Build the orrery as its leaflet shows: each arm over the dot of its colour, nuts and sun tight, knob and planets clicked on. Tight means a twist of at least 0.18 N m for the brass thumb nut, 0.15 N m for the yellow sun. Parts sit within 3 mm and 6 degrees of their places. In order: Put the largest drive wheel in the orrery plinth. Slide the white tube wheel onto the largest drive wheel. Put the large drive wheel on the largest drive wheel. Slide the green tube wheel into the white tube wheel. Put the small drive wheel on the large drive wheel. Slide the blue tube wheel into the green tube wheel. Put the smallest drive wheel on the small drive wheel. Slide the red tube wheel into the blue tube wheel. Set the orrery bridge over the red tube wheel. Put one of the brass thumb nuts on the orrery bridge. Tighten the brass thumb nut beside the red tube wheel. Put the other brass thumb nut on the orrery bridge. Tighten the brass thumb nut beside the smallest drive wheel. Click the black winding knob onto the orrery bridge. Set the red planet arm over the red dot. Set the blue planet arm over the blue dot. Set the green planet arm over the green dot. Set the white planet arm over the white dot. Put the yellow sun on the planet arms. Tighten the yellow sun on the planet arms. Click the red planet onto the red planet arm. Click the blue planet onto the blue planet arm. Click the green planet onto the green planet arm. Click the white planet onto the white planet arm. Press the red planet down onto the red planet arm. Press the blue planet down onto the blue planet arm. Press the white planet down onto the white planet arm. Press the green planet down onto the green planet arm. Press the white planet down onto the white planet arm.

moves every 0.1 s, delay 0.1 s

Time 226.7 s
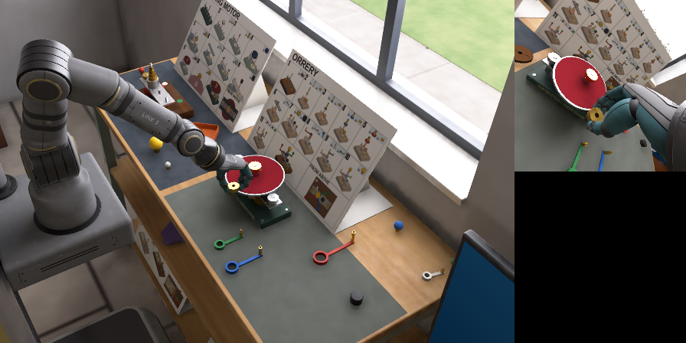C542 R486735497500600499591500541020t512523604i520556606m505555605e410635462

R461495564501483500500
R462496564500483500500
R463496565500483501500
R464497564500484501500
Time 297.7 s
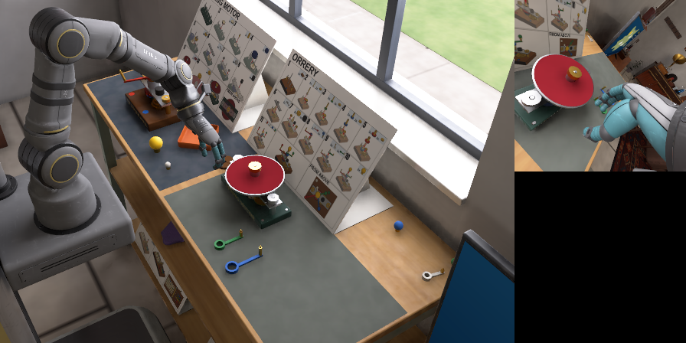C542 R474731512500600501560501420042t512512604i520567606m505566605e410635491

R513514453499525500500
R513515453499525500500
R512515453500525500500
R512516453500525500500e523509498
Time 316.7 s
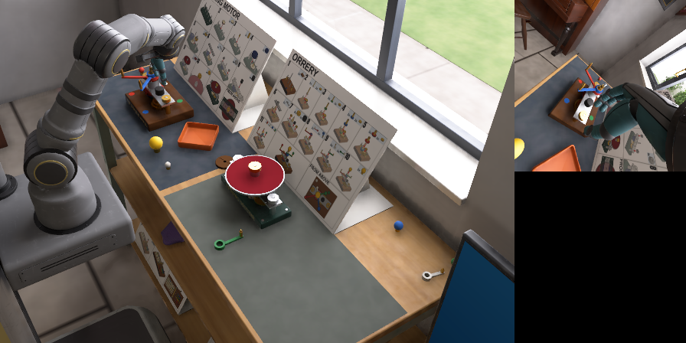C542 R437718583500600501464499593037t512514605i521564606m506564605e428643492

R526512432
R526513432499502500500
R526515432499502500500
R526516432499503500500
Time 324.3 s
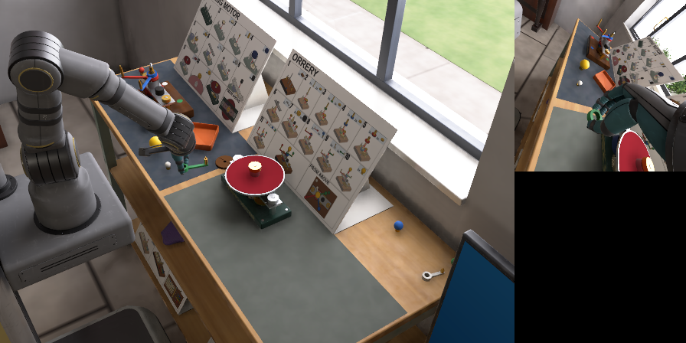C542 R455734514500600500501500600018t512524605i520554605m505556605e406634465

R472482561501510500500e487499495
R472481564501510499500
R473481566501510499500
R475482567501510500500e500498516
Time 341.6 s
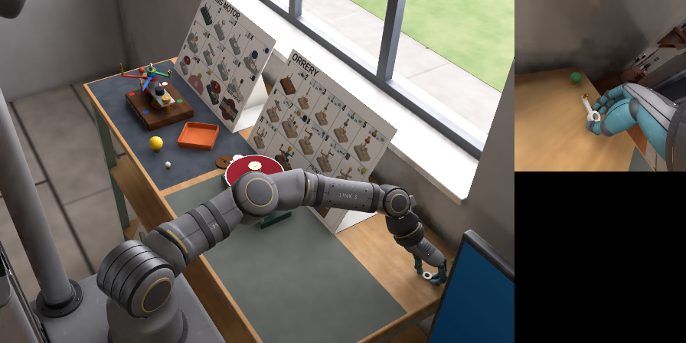C542 R597761449508599506575498434020t513523605i520556606m505557605e499695442

Rt500502499i499498499m500495500
Rt501504498i499497499m500499499
Rt501510498i499495499m500498499
Rt502515496i499492498m500496498
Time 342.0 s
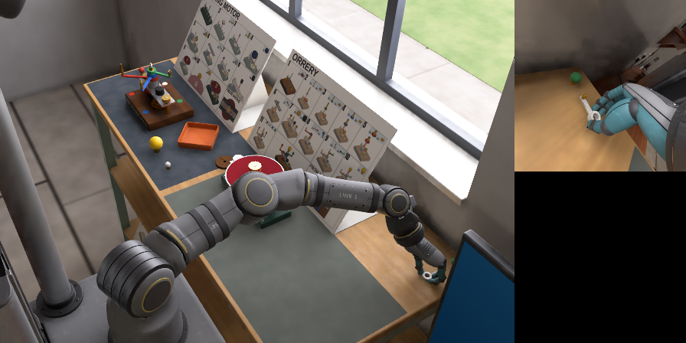C542 R597761449508599506575498434016t512525605i520552605m505553606e499695442

Rt501516496m500494498
Rt501514495m500494497
Ri498492497
hold
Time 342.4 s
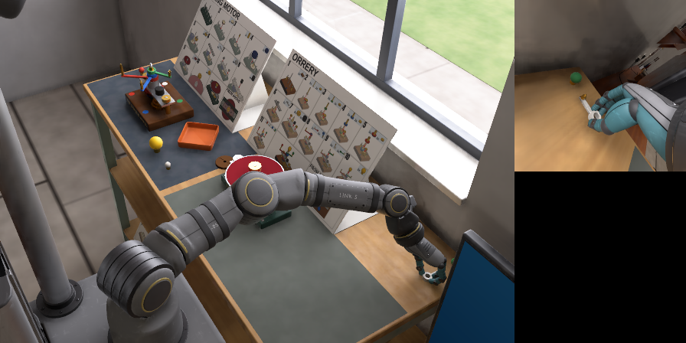C542 R597761449508599506575498434013t512527605i521552606m506554605e499695442

Rt502513496
hold
hold
hold
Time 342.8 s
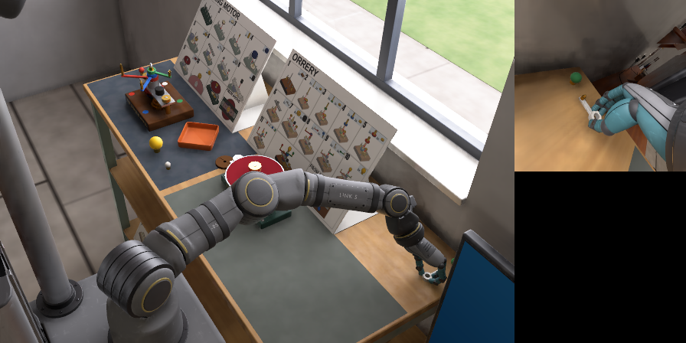C542 R597761449508599506575498434013t512527604i520551605m506554605e499695442

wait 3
Rt503514496i499493498
R499500500
hold
hold
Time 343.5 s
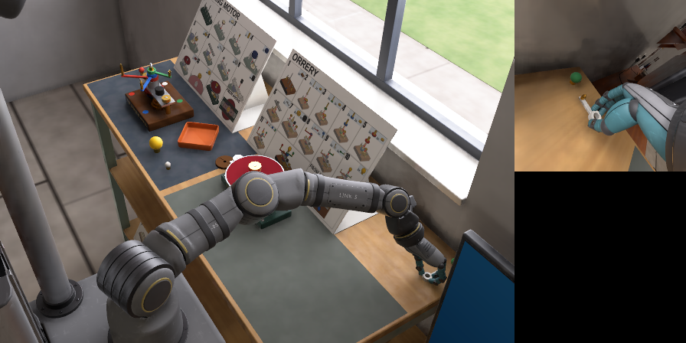C542 R597761449508599506575498434013t512527604i521552605m506554605e499695442

hold
R500493499
R500486499
R500479499
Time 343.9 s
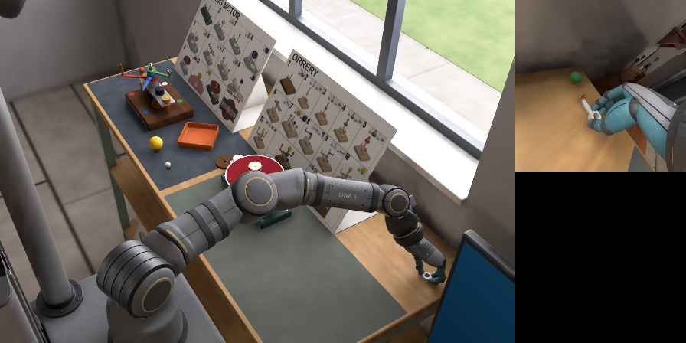C542 R597761449508599506575498434013t512527604i521552605m506554605e498694442

R500476499
R499477498
R499478498
R498484499
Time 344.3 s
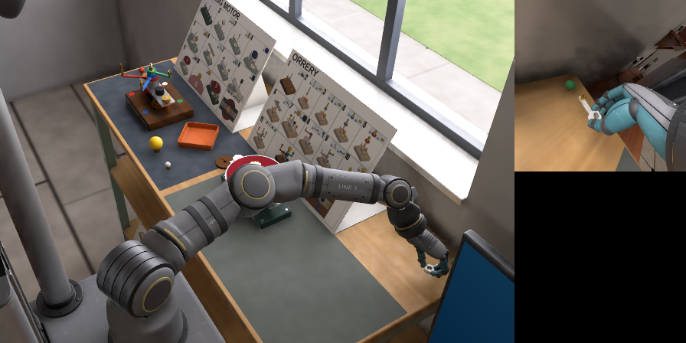C542 R597754449508599506575498434013t512527604i521552605m506554605e497690443

R499491499
hold
hold
hold
R495494500500497500500
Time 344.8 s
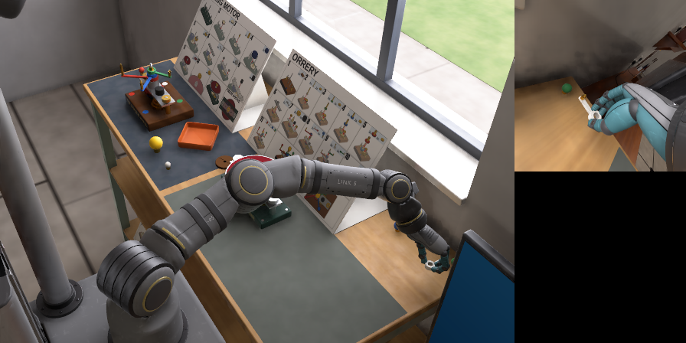C542 R596751448508600506575498434013t512527604i521552605m506554605e496688443

R489488500500493500500
R479480501500488500500
R471475501500483500500
R465472501500479501500e463449506
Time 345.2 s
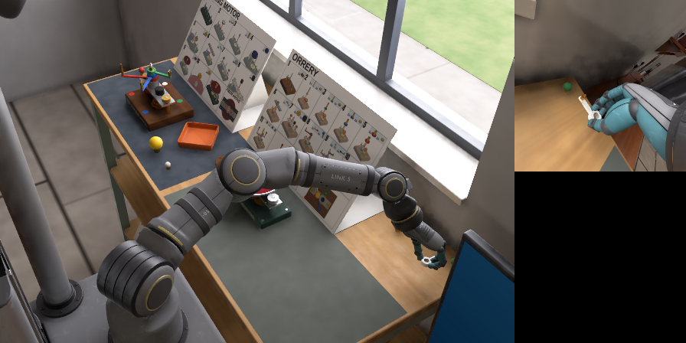C542 R594748449508599507579498438013t512527604i521552605m506554605e493683445

R462471501500477501500
R461472500500476501500
R461472501500476501500
R462474501500476501500
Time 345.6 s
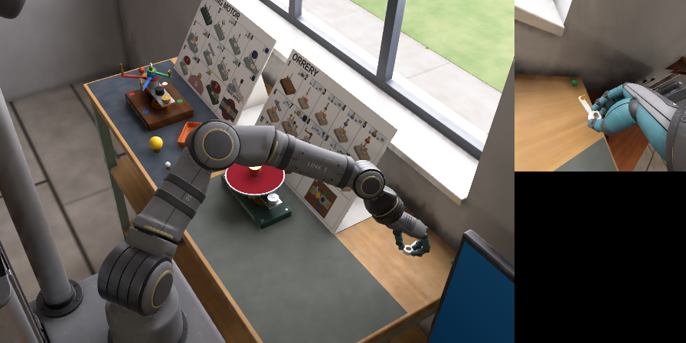C542 R581738449506599509592498462013t512527604i521552605m506554605e481666446

R464475501500478500500t503514496i498492498e473456473
R469480501500481500500
R477486500500486500500
R486492500500491501500
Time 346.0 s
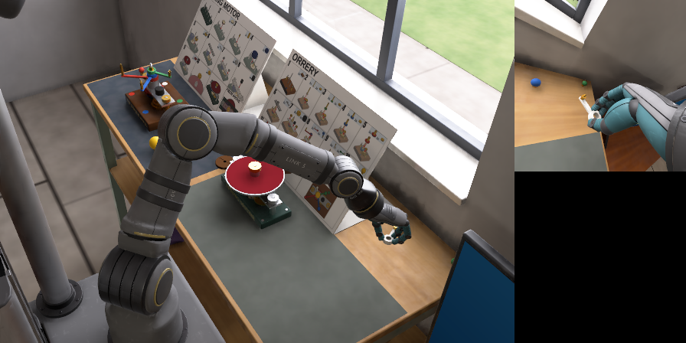C542 R569730450504599510599497485013t513527605i521552606m506554605e472651438

hold
hold
hold
hold
B500501500
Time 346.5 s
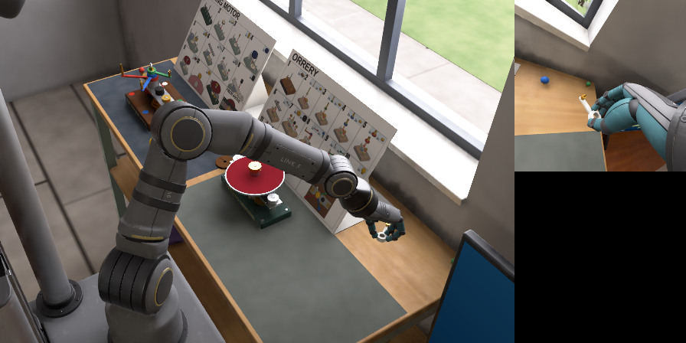C542 R567729450503599510600498490013t513527605i521552606m506554605e470647434

B499507500
B498515500
B497523500
B497531500
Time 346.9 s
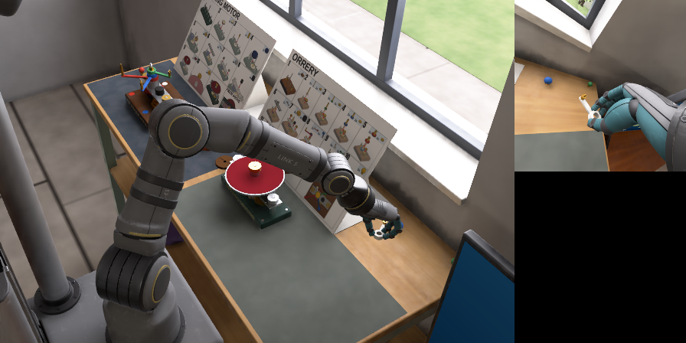C542 R565729452502599510600498490013t513527605i521552606m506554605e469647436

B496539499
B495546499
B493552500
B493558500
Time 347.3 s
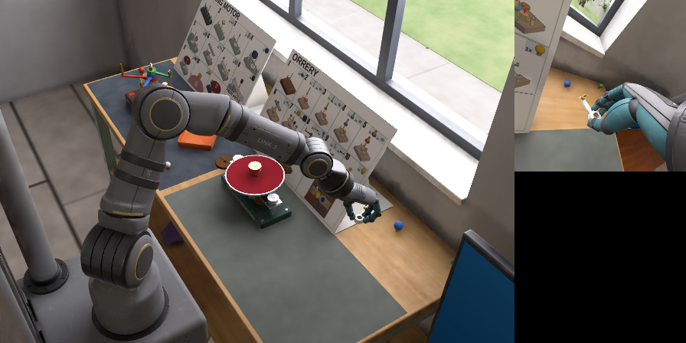C542 R555729465503599510600498490013t513527605i521552606m506554605e460647447

B492564499
B492568499
B491572499
B491575500
